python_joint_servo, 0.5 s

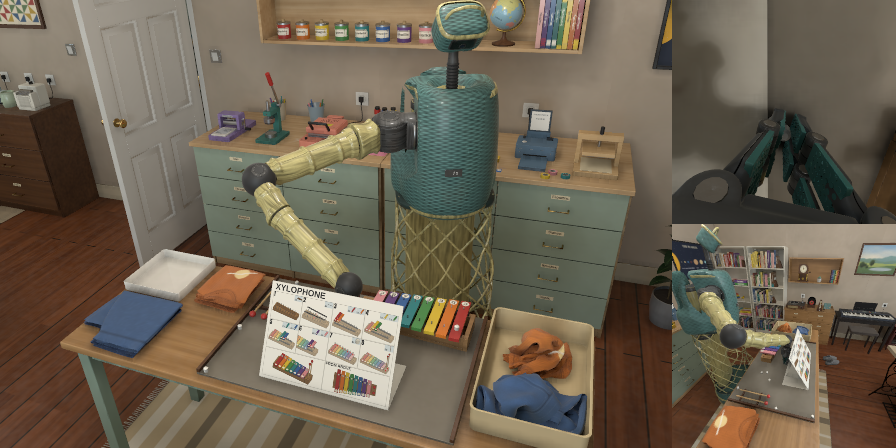R joints 79 62 68 108 74 63 -5, 608 -365 30, 0 -1 -100, -83 55 0, 10. Torso joints 785. Base. Camera 2045 -275 1266, -87 -7 -48, -6 100 -5
arm.servo_j([1.374, 1.085, 1.185, 1.885, 1.292, 1.093, -0.096])
arm.gripper.move(0.010)
torso.move(0.785)
base.move(0.000, 0.000, 0.000)

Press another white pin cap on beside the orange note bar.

arm.servo_j([1.391, 1.093, 1.186, 1.902, 1.300, 1.109, -0.094])
arm.gripper.move(0.000)
